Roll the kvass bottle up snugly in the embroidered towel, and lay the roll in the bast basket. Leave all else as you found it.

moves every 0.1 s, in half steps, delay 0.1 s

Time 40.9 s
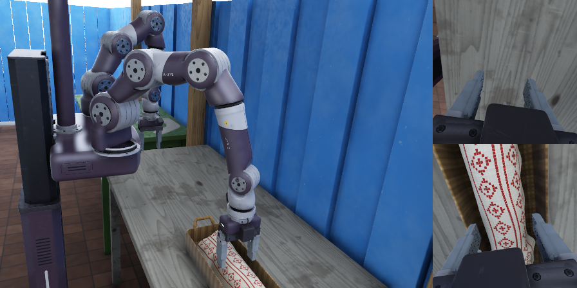C519 R523642440500600500409500458078e495520453 L440630602500600500591500541060e438503600

R471426519500500500513
R459420527
R453420531502500502503
R459432529
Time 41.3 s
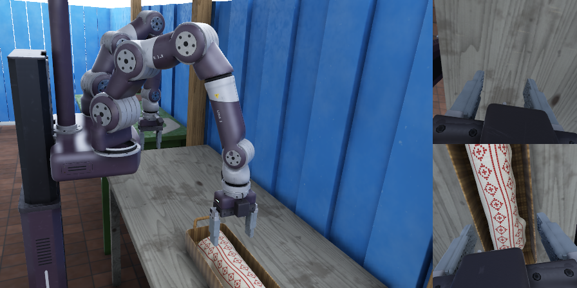C519 R516626444501600500409501458094e484505459 L440630602500600500591500541060e438503600

R469450521
R482468511
R492486504
hold
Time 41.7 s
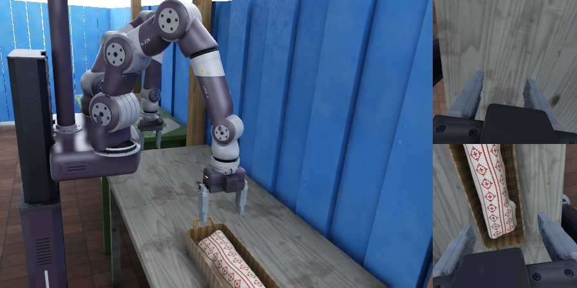C519 R511617448500600500409500458094e478499462 L440630602500600500591500541060e438503600

R498500500
hold
hold
hold
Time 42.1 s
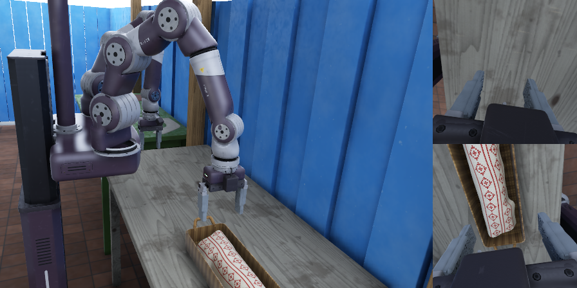C519 R511617448500600500409500458094e478499462 L440630602500600500591500541060e438503600

hold
hold
hold
hold
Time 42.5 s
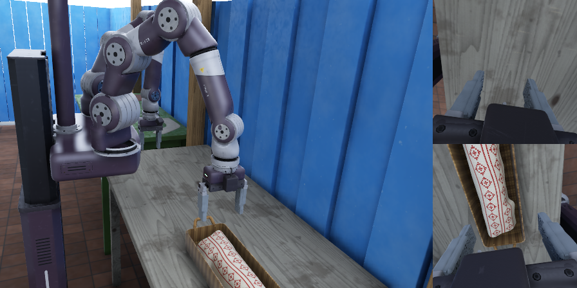C519 R511617448500600500409500458094e478499462 L440630602500600500591500541060e438503600

hold
hold
hold
hold
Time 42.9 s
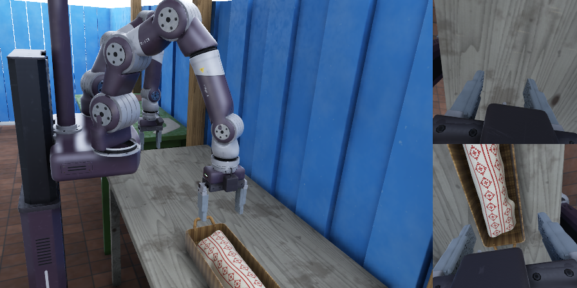C519 R511617448500600500409500458094e478499462 L440630602500600500591500541060e438503600

done
